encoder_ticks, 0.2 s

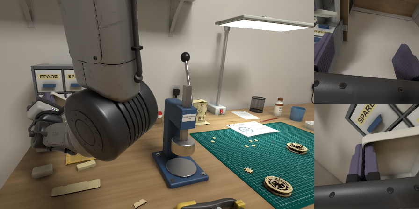R joints 8 10 -38 71 -141 -46 16, 526 -93 198, 90 22 39, 42 -67 -61, 2. L joints 72 28 -76 104 -105 99 -107, 496 84 397, 0 0 -100, 0 100 0, 94. Torso joints 603. Base. Camera -130 -267 351, 91 -31 -27, -31 -95 3
2138,2167,1618,2850,439,1527,2226,2,2864,2366,1183,3226,857,3170,826,94,603,0,0,2048

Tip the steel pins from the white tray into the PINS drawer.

2160,2164,1578,2785,432,1413,2244,0,2864,2366,1183,3226,858,3170,826,94,602,0,0,2048
